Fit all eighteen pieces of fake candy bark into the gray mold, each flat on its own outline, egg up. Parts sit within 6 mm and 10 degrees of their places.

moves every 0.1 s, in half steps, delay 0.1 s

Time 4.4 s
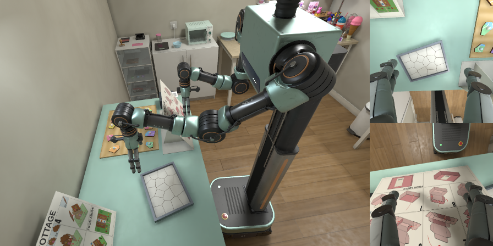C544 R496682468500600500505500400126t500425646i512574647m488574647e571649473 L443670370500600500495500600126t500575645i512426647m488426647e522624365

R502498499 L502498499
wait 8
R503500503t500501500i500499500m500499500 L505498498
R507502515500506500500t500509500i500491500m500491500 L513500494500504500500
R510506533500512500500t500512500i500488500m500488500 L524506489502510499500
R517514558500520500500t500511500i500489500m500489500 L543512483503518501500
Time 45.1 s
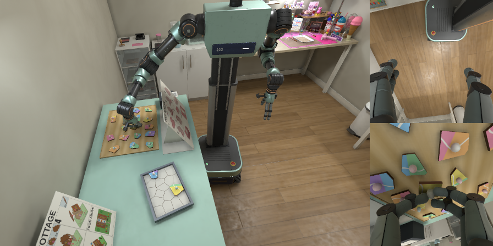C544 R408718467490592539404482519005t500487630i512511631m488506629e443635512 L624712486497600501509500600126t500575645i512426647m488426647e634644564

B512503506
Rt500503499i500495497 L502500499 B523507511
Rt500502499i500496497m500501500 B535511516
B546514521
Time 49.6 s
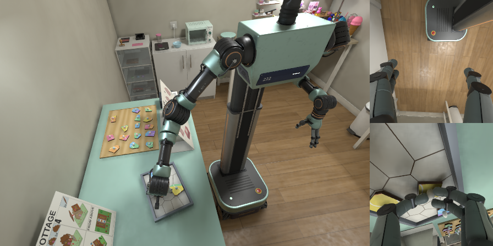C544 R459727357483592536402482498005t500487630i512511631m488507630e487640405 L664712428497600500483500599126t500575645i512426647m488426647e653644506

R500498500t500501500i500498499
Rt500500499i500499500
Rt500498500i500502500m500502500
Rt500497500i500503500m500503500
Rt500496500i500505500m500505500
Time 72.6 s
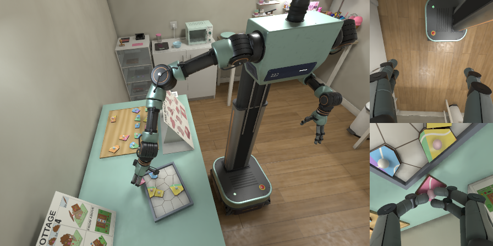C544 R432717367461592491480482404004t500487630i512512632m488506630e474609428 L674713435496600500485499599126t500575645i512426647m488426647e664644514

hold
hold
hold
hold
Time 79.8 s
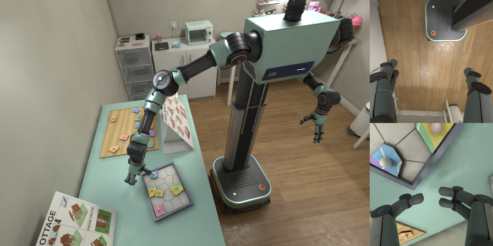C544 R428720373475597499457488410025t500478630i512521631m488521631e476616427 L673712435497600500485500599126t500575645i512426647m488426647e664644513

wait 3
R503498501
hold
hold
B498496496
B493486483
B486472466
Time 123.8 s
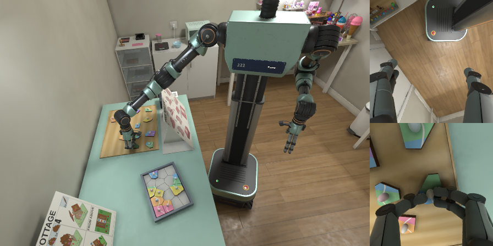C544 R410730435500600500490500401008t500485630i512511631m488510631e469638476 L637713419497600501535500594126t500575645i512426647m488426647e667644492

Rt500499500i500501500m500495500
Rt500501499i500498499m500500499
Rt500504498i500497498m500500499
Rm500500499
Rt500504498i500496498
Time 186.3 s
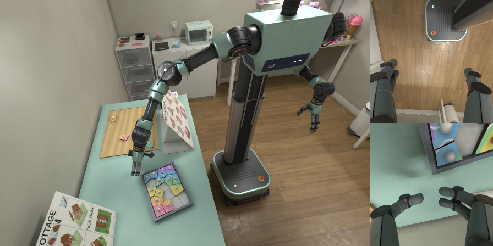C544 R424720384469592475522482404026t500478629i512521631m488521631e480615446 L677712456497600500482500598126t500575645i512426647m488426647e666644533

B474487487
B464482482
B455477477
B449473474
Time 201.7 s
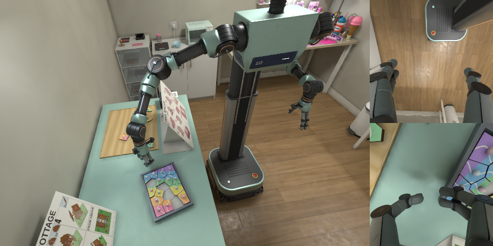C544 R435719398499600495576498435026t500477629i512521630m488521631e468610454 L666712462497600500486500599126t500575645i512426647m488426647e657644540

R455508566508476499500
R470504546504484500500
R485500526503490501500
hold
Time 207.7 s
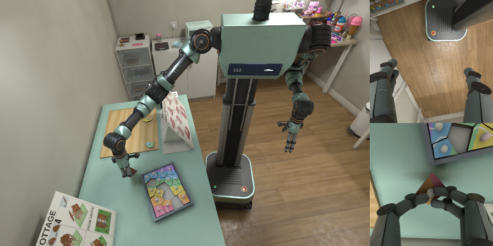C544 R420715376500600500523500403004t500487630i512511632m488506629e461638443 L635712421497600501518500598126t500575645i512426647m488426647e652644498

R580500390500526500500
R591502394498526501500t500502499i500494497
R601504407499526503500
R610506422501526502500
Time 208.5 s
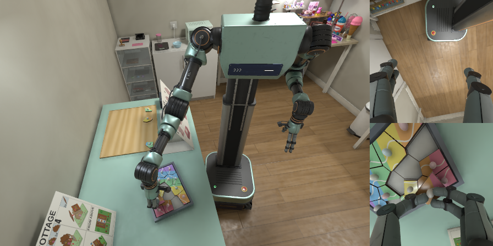C544 R462718342500600500486500401004t500486630i512511631m488506629e487641414 L635713421497600501518500598126t500575645i512426647m488426647e652644499

R590506510499514498500
R561504510499510498500
R535502509
hold
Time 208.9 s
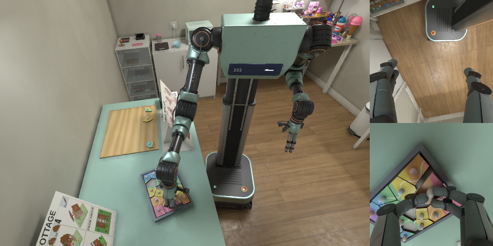C544 R479720343500600500476500403004t500486630i512511631m488506629e497649419 L635713421497600501518500598126t500575645i512426647m488426647e652644498

hold
R499498503
R501498502
hold
R501500502
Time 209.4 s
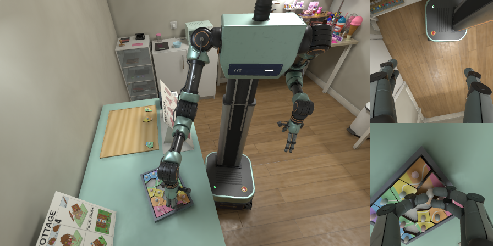C544 R479720343500600500476500403004t500486630i512511631m488506629e498650420 L635713421497600501518500598126t500575645i512426647m488426647e652644498

R501512502
R502524504500502500500
R502526504
R501520502
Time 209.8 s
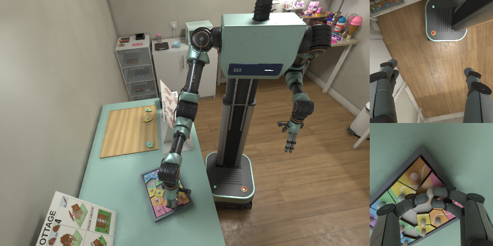C544 R480723343500600500476500403004t500486630i512511631m488506629e498650419 L635713421497600501518500598126t500575645i512426647m488426647e652644498

R501510502
hold
hold
hold
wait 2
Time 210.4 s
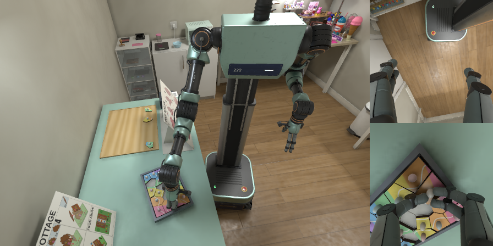C544 R480726343500600500475500403004t500486630i512511631m488506629e498649419 L635713421497600501518500598126t500575645i512426647m488426647e652644498

R499500503
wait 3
R501500502
R503502501500498500500i500494496
R503506501
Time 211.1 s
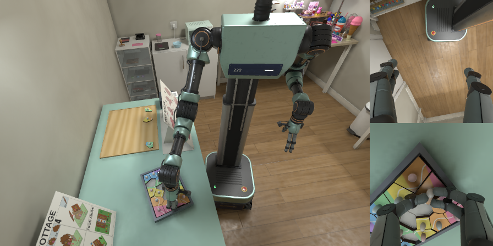C544 R479726343500600500475500403004t500486630i512511631m488506629e498649419 L635713421497600501518500598126t500575645i512426647m488426647e652644498

R501508502
R501508502
R501504502
R501502502
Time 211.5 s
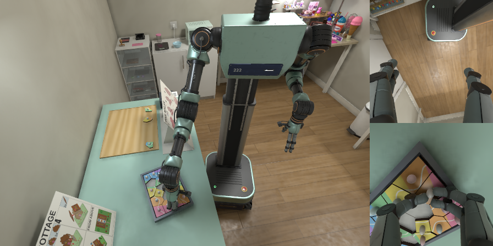C544 R479728343500600500476500403005t500486630i512511631m488506629e499649418 L635713421497600501518500598126t500575645i512426647m488426647e652644498

hold
R501500502
hold
Rt500502499i500496498
Rt500501500i500499499
R501502502t500499500i500501500m500501500
Rt500498500i500502500m500503500
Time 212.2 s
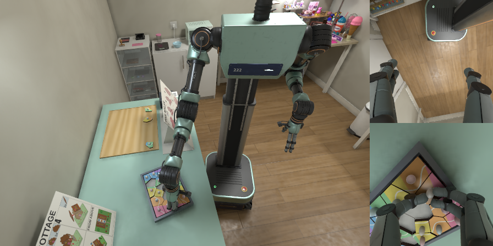C544 R480728343500600500476500403005t500486630i512510631m488506629e499649418 L635713421497600501518500598126t500575645i512426647m488426647e652644498

Rt500496500i500504500m500504500
Rt500495500i500505500m500505500
Rt500491500i500509500m500512501
Rt500495499m500512501
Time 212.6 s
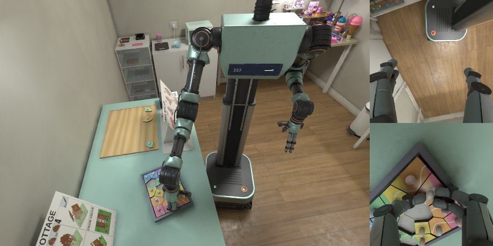C544 R480729343500600500476500403012t500482630i512514631m488509629e499649417 L635713421497600501518500598126t500575645i512426647m488426647e652644498

hold
hold
hold
hold
hold
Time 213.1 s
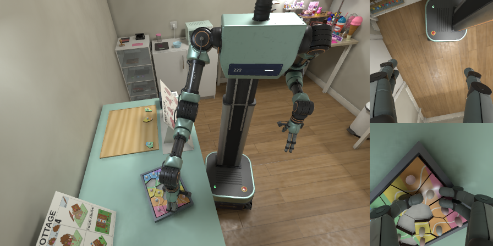C544 R480729343500600500476500403026t500477629i512521631m488521630e499649418 L635713421497600501518500598126t500575645i512426647m488426647e652644498

R501496502
R501492502
R501478502
R496464502
R484458498500506500500
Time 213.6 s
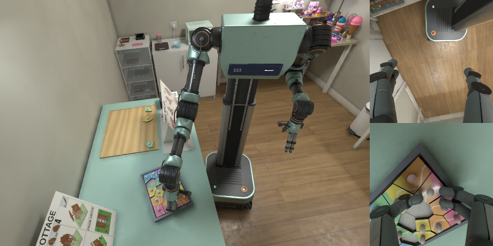C544 R480726343500600500476500403026t500477629i512521631m488521630e499649418 L635713421497600501518500598126t500575645i512426647m488426647e652644498

R466464493501514502500
R438470488501524502500
R413480491500532500500
R387478502500542500500
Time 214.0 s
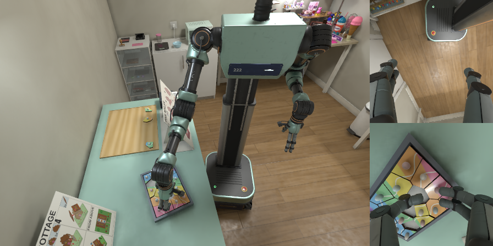C544 R473720342500600500468500405026t500477629i512521631m488521630e495647417 L635713421497600501518500598126t500575645i512426647m488426647e652644498

R376476520500548500500
R377472544500552500500
R384472565500554500500
R400476584500552500500
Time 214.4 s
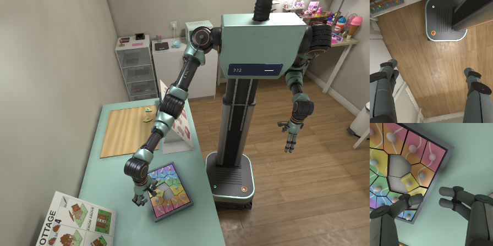C544 R449715345500600501439501421026t500477629i512521631m488521630e482639415 L635713421497600501518500598126t500575645i512426647m488426647e652644498

R410480602500552500500
R424488615500552500500
R438496622500550500500
R450506629500550500500
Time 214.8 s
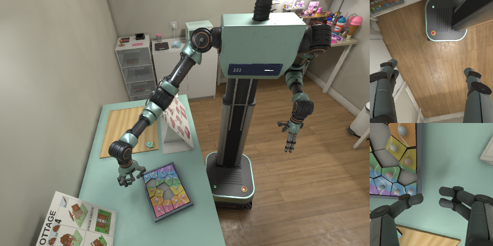C544 R428712368500600501412501453026t500477629i512521631m488521630e468640432 L635712421497600501518500598126t500575645i512426647m488426647e652644498

R463512628500548500500
R471520631500548500500
R478524628500546500500
R487526618500542500500
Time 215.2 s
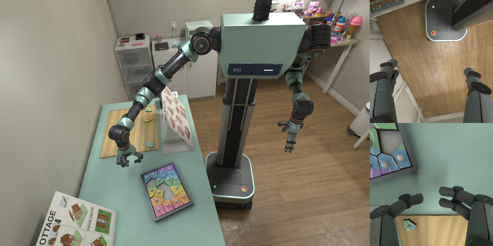C544 R420715394500600500401500485026t500477629i512521631m488521630e457636459 L635712421497600501518500598126t500575645i512426647m488426647e652644498

R493524602500536500500
R498518573500526500500
R498514549500516500500
R500506524500508500500
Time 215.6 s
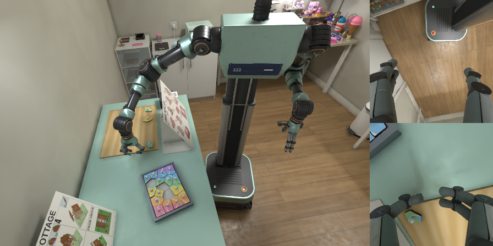C544 R419720412500600500400500506026t500477629i512521631m488521630e450625474 L635712422497600501518500598126t500575645i512426647m488426647e652644498

hold
hold
hold
hold
hold
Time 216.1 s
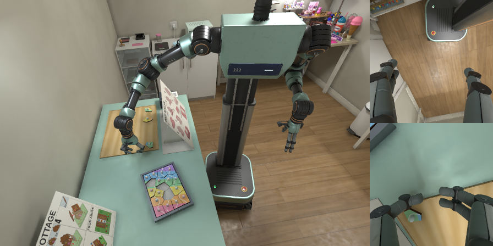C544 R418721415500600500400500510026t500477629i512521631m488521630e450623476 L635712422497600501518500598126t500575645i512426647m488426647e652644498

R504498500
hold
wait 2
B498500496
B491500485
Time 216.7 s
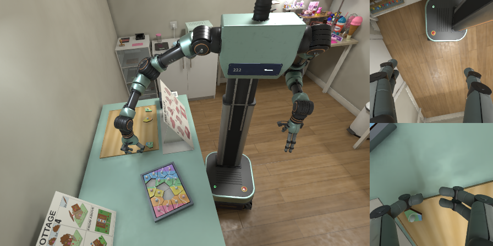C544 R419721415500600500400500510026t500477629i512521631m488521630e450623476 L635712422497600501518500598126t500575645i512426647m488426647e652644498

B481501469
B472502453
B464502440
B459503432
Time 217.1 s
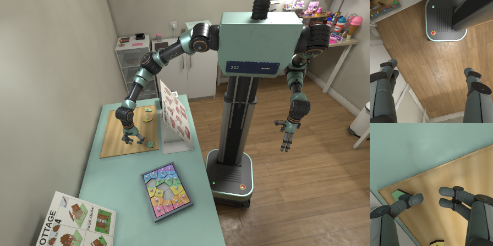C544 R415721438500600501402500520026t500477629i512521631m488521630e452623493 L631713424497600502528499596126t500575645i512426647m488426647e655644499

B455503427
B455504426
B458504428
R503496497500500500500 B464503438
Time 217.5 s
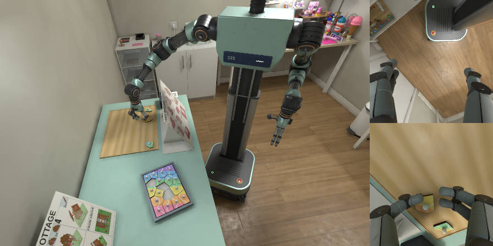C544 R415721485500600500407500537026t500477629i512521631m488521630e463623535 L625712432497600502545500589126t500575645i512426647m488426647e663644501

B471502450
B478501463
B489501481
R498500495
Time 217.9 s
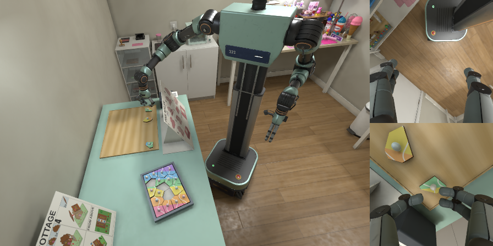C544 R423720524500600500414500551026t500477629i512521631m488521630e476623565 L622712439497600502558500581126t500575645i512426647m488426647e669644500

hold
hold
hold
hold
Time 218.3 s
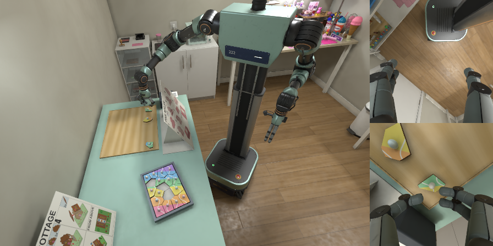C544 R422721524500600500414500552026t500477629i512521631m488521630e477623566 L621713437498600502559500581126t500575645i512426647m488426647e669644500

R503498503t500502500i500499500
R500512500t500507500i500495500m500495500
R497528499t500506500
R497536499501498502500i500495500
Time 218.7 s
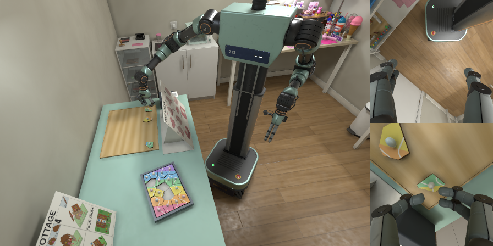C544 R423722524500600500414500552024t500479629i512520631m488520630e478625566 L621712438497600502559500581126t500575645i512426647m488426647e669644500

R499534498t500502500i500495500m500495500
R502524499t500502500i500495500m500495500
R503512501t500502500i500495500m500495500
R503504501t500503500i500495500m500495500
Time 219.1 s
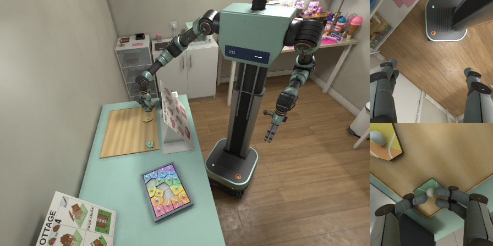C544 R422729524500600500414500551013t500484629i512514631m488514630e481632562 L621712438498600502559500581126t500575645i512426647m488426647e669644500

Rt500504500i500495500m500495500
Ri500500499m500495500
R502498499t500499500m500495500
Rt500500499i500498499m500501500
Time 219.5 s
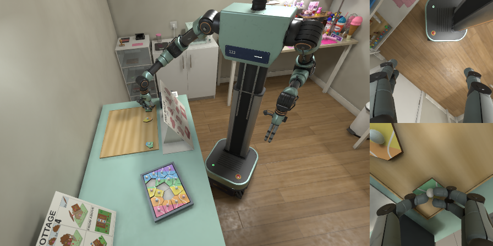C544 R422729524500600500414500551006t500486630i512511631m488508630e481632561 L621712438497600502559500581126t500575645i512426647m488426647e669644500

Rt500502499i500496499m500500499
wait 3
R501498497
hold
hold
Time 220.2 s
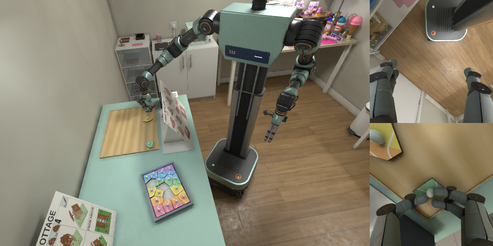C544 R422729524500600500414500551006t500486630i512511631m488507630e481632561 L621712438498600502559500581126t500575645i512426647m488426647e669644500

hold
R500486500
R499474498498498501500
R499458492500490500500t500502498
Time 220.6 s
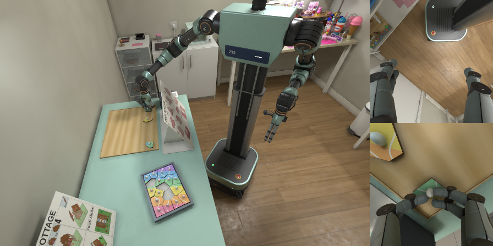C544 R422729524500600500414500551006t500486630i512511631m488507630e481632562 L621712438498600502559500581126t500575645i512426647m488426647e669644500

R500448480499480498500
R497452464500462500500t500503498m500499500
R493462450500444500500
R490468434500428500500i500496499
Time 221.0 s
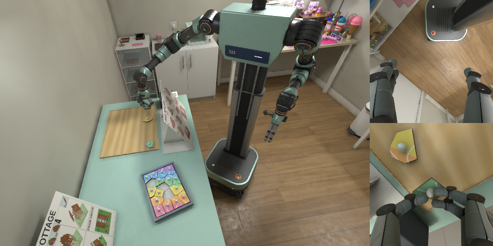C544 R421720520500600500408500538006t500486629i512511631m488507630e478626564 L621712438498600502559500581126t500575645i512426647m488426647e669644500

R488470429500422500500
R488472424500418500500
R488474424500416500500i500496498
R489478426500418500500t500504498m500499500
